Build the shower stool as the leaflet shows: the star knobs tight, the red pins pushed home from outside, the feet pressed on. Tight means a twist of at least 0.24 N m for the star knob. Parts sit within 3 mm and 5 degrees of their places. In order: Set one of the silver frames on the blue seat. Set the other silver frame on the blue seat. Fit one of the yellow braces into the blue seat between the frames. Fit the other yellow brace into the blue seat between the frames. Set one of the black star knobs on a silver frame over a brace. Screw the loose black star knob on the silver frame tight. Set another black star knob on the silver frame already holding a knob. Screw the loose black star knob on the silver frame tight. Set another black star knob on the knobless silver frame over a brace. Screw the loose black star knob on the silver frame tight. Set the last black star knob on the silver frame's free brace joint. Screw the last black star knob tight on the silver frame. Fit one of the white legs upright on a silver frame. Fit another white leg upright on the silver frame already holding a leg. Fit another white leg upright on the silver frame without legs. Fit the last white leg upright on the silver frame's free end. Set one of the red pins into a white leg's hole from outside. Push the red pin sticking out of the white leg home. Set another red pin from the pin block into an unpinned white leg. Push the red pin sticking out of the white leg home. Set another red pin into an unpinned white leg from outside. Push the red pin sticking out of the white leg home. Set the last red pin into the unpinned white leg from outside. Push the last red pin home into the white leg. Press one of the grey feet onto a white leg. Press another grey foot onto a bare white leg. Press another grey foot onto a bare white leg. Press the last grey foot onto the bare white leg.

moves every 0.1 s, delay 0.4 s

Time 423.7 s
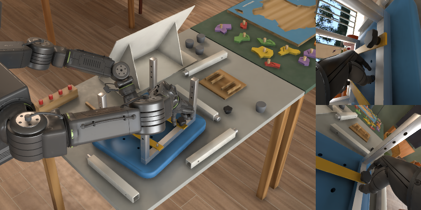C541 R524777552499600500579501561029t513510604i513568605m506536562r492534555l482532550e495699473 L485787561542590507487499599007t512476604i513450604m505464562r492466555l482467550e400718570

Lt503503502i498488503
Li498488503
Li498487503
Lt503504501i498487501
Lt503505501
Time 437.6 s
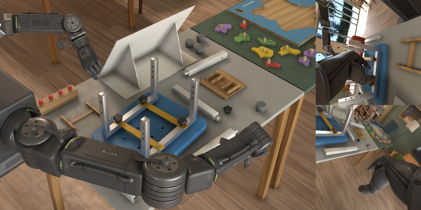C541 R570741475500600500536500593032t513509604i512570605m506536562r492534555l482532550e505685406 L443752585541591510477500597011t512477605i513444605m505464562r492466555l482467550e355699580

B482444568
L500499499 B481441573
B480438576
B479435580
B478433582
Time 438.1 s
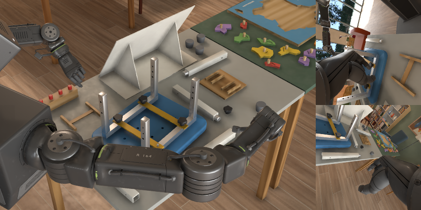C541 R575742492500600500515500599032t513509604i512570605m506536562r492534555l482532550e526685411 L429752572538591519457500590011t512477605i513444605m505464562r492466555l482467550e344699551

B478432584
B478430585
B478429587
B478429587
B478430587
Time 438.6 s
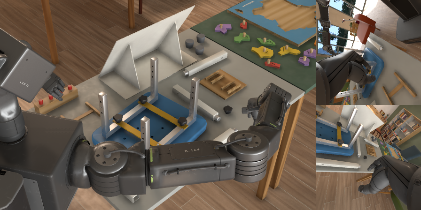C541 R577742517500600500486500599032t513509604i512570605m506536562r492534555l482532550e553685425 L413752551531591529433500574011t512477605i513444605m505464562r492466555l482467550e339699507

B478430586
B478431584
B479433582
B479435580
B480438577
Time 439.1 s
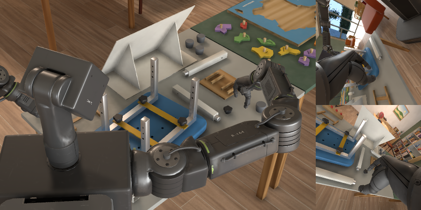C541 R571742543500600500455500590032t513509604i512570605m506536562r492534555l482532550e576685448 L404752524520591537413500549011t512477605i513444605m505464562r492466555l482467550e347699459

B480441573
B481444568
B482448564
B484452559
B485456554
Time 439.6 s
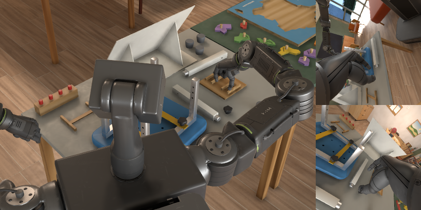C541 R559742563500600500433500574032t513509604i512570605m506536562r492534555l482532550e591685476 L404752500510591541403500524011t512477605i513444605m505464562r492466555l482467550e369699418

B487461548
B488466542
B490472536
B491477529
B493482522
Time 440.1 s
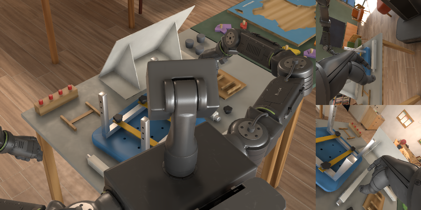C541 R544742578500600500417500556032t513509604i512570605m506536562r492534555l482532550e596685499 L409752479499591542400500499011t512477605i513444605m505464562r492466555l482467550e394699392

B495488515
B498494508
B499495503
B500487500
B500474500
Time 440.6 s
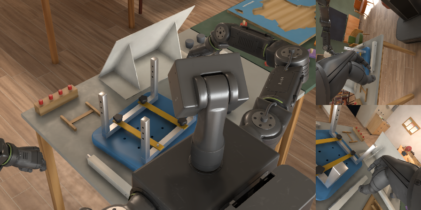C541 R537742583500600500411500546032t513509604i512570605m506536562r492534555l482532550e597685512 L413752470495591542401500488011t512477605i513444605m505464562r492466555l482467550e409699381

B500461500
B500451500
B500444499
B500443500
B500446500
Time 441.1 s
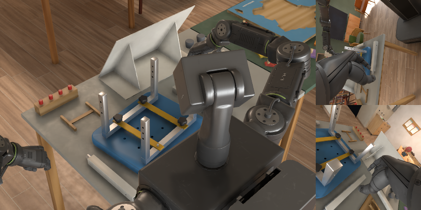C541 R539741587501600500411500545032t513509604i512570605m506536562r492534555l482532550e601685517 L417752473495590542401500487011t512477605i513444605m505464562r492466555l482467550e414699383

B500453500
B500462500
B500475500
B500489500
hold
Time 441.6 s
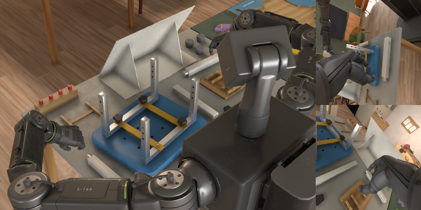C541 R562742608500600499411500545032t513509604i512570605m506536562r492534555l482532550e621685536 L440752494494591542401499487011t512477605i513444605m505464562r492466555l482467550e435699402

hold
hold
hold
hold
hold
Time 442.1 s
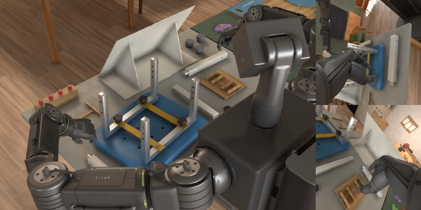C541 R568742614500600500411500545032t513509604i512570605m506536562r492534555l482532550e630685544 L446752499494591542401500487011t512477605i513444605m505464562r492466555l482467550e443699410

hold
hold
R501507491500496500500t500495500i500505500
R502518483500490500500t500492500i500508500
R503530472500484500500t500493500
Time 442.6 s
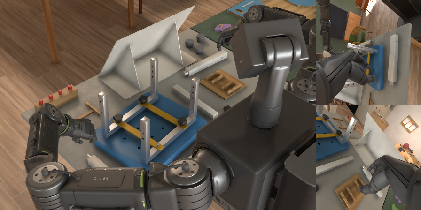C541 R568742614500600500411500545032t513509604i512570605m506536562r492534555l482532550e630685544 L446752499494591542401499487011t512477605i513444605m505464562r492466555l482467550e443699410

R504538464500479500500
R504543459500477500500
R505546458500476500500
R504546458500476500500
R504546459500476500500
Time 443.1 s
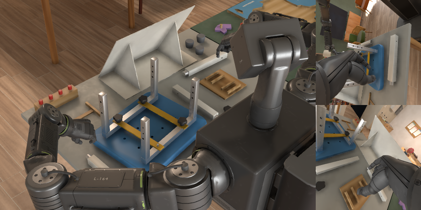C541 R569749608500600500406500534043t513502605i512577606m506536562r492534555l482532550e631687543 L446752499494591542401500487011t512477605i513444605m505464562r492466555l482467550e443699410

R504546463500479501500
R503544470500482500500
R502538481500489500500e489512505
R501530490e487509506
R501518496
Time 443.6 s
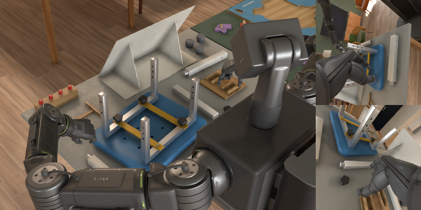C541 R571768591500600500400500500044t513501604i512577605m506536562r492534555l482532550e635692541 L446752499494591542401500487011t512477605i513444605m505464562r492466555l482467550e443699410

hold
hold
R500499499
hold
hold
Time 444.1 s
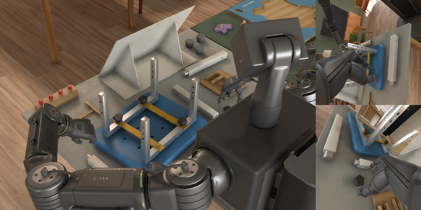C541 R571782585500600500401500487044t513501604i512577605m506536562r492534555l482532550e632696542 L446752499494591542401500487011t512477605i513444605m505464562r492466555l482467550e443698410

R500504499t500505500i500496500
R500508499500499500500
R500512500i500496500
R500514500t500504500i500496500
R500514499i500496500
R501514499t500504500i500496500
R500511499t500503500i500496500
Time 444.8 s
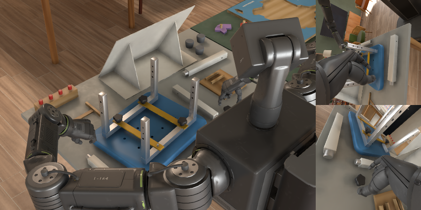C541 R571784585500600500401500487039t513504605i512575605m506536562r492534555l482532550e631697542 L446752499494591542401500487011t512477605i513444605m505464562r492466555l482467550e443698410

R501509499t500504500i500495500
R500505499t500504500i500495500
Rt500504500i500495500
Rt500504500i500494500
Rt500504500i500494500
